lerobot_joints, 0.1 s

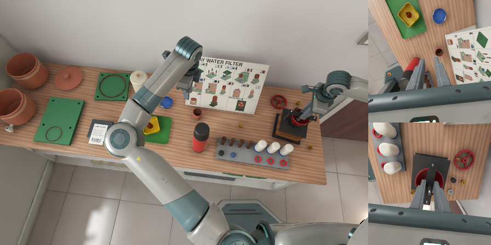R joints 94 38 -93 106 93 -89 -2, 589 -177 878, 0 -1 -100, 94 -33 0, 20. L joints 100 50 -83 91 97 -104 -68, 632 356 1000, 0 0 -100, 94 -33 0, 25. Torso joints 606. Base. Camera 140 375 1827, 40 0 -92, -1 -100 0
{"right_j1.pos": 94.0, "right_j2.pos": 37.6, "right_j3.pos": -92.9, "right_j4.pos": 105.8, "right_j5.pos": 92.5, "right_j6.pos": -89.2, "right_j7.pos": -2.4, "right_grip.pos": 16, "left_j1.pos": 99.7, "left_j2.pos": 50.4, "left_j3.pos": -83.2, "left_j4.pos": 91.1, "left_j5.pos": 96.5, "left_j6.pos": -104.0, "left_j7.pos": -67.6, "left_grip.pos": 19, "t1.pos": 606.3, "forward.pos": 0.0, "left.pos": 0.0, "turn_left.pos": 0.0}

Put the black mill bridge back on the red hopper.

{"right_j1.pos": 93.9, "right_j2.pos": 37.6, "right_j3.pos": -92.7, "right_j4.pos": 105.6, "right_j5.pos": 92.7, "right_j6.pos": -88.9, "right_j7.pos": -2.2, "right_grip.pos": 0, "left_j1.pos": 99.7, "left_j2.pos": 50.4, "left_j3.pos": -83.2, "left_j4.pos": 91.1, "left_j5.pos": 96.5, "left_j6.pos": -104.0, "left_j7.pos": -67.6, "left_grip.pos": 19, "t1.pos": 606.2, "forward.pos": -0.1, "left.pos": 0.1, "turn_left.pos": 0.0}
